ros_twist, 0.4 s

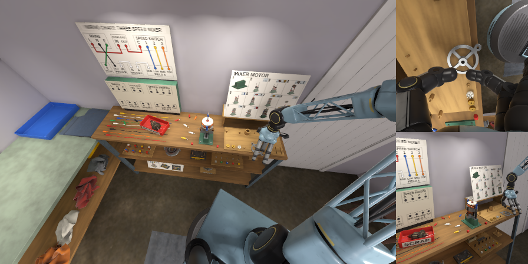R 596 128 57, 0 0 -100, -98 -20 0, 15, tips 0 -21 157, 30 119 161, 0 17 159, -30 120 161. Camera 15 242 807, 50 31 -81, 53 -85 0

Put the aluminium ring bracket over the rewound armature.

twist: {linear: {x: -0.006, y: -0.004, z: -0.072}, angular: {x: -0.01, y: 0.02, z: 0.00}}
gripper: {position: 0.031}
thumb: {thumb_x: 0.000, thumb_y: -0.005, thumb_z: 0.001}
index: {index_x: 0.000, index_y: 0.003, index_z: -0.002}
middle: {middle_x: 0.000, middle_y: 0.003, middle_z: 0.002}
ring: {ring_x: 0.000, ring_y: 0.004, ring_z: -0.003}
